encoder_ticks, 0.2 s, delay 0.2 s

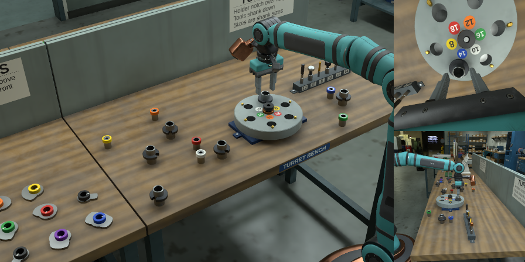R joints -8 1 99 0 80 8, 664 79 100, 1 0 -100, 1 100 0, 48. Base. Camera -675 1038 1102, 72 -37 -59, -47 -88 -3
1962,2059,3171,2046,2955,2141,48,0,0,2048

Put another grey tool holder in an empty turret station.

1889,2081,3108,2045,2998,2215,48,0,0,2048
